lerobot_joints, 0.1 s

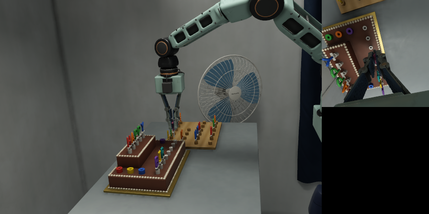R joints -33 46 -44 83 33 65 73, 593 55 166, 0 0 -100, -100 -1 0, 6. Torso joints 440. Base. Camera 302 1108 539, 29 -92 -27, -96 -28 -8
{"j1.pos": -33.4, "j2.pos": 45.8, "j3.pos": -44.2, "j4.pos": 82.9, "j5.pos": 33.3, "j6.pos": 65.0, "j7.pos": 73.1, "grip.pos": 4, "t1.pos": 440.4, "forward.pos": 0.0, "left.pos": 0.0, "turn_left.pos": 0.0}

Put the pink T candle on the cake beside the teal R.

{"j1.pos": -35.6, "j2.pos": 48.1, "j3.pos": -43.1, "j4.pos": 78.9, "j5.pos": 33.8, "j6.pos": 66.1, "j7.pos": 77.9, "grip.pos": 0, "t1.pos": 440.4, "forward.pos": 0.0, "left.pos": 0.0, "turn_left.pos": 0.0}
